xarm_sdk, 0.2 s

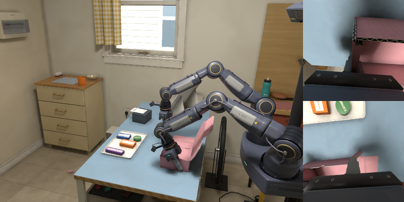R 609 -214 112, -1 0 -100, -16 -99 0, 0. L 498 53 23, -48 7 -88, -15 -99 0, 9. Base. Camera 496 1126 776, 14 -93 -34, -99 -15 1
right.set_servo_cartesian([609.2, -214.3, 111.7, -179.9, 0.5, -9.0])
right.set_gripper_position(0)
left.set_servo_cartesian([497.5, 52.7, 23.3, -180.0, 28.9, -8.8])
left.set_gripper_position(72)
base.move(0.0, 0.0, 0.0)

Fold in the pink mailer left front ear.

right.set_servo_cartesian([616.4, -212.6, 108.9, -179.9, 0.1, -9.0])
left.set_servo_cartesian([493.1, 53.3, 17.2, -179.9, 32.1, -8.9])
left.set_gripper_position(1)
